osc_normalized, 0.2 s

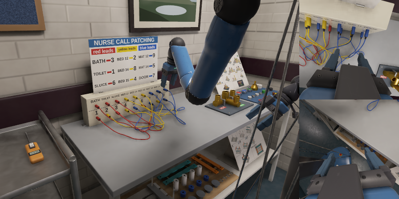R 285 34 882, -6 68 -73, 100 9 0, 94. L 553 420 954, 20 19 -96, 72 -70 1, 60. Base. Camera -560 359 1269, 93 14 -35, 15 -99 0

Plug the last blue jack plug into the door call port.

[0.000, 0.000, 0.000, 0.000, 0.000, 0.000, -1.00, -0.229, 0.003, 0.083, 0.069, -0.105, -0.014, -0.27, 0.000, 0.000, 0.000]
